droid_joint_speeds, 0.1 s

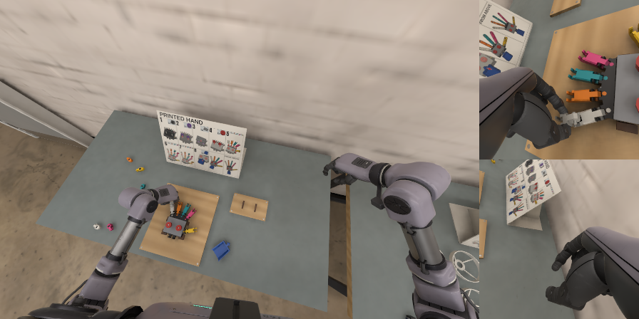R joints 3 51 135 66 -82 -6, 420 -302 299, 0 0 -100, 71 70 0, 13, tips 15 27 124, 22 66 125, 5 44 74, -11 40 66, -27 38 59. L joints -23 30 117 42 -72 -47, 301 351 38, -8 23 -97, -54 81 23, 6, tips 14 -31 124, 21 -58 125, 5 -45 63, -12 -43 56, -28 -40 51. Torso joints 604. Base. Camera 218 6 843, 39 4 -92, 11 -99 0

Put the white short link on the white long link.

[0.00, 0.01, 0.00, 0.01, 0.01, 0.00, 0.86, 0.000, 0.000, 0.000, 0.000, 0.000, 0.000, 0.000, 0.000, 0.000, 0.000, 0.000, 0.000, 0.000, 0.000, 0.000, -0.17, 0.52, -0.24, 1.15, 0.73, -0.34, 1.00, 0.000, 0.000, 0.000, 0.000, 0.000, 0.000, 0.000, 0.000, 0.000, 0.000, 0.000, 0.000, 0.000, 0.000, 0.000, -0.001, 0.000, 0.000, 0.00]
